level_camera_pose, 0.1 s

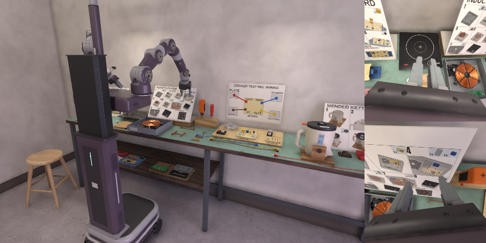R 29 307 1764, 8 88 47, 98 2 -19, 58. L -533 244 1834, 44 70 55, 79 -1 -62, 16. Base. Camera 575, 0 29 96, 100 1 0
R507577691508588547598502481058 L367561709544570555579499438016 B500500500

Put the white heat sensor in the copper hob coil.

R495584692503585552599503490058
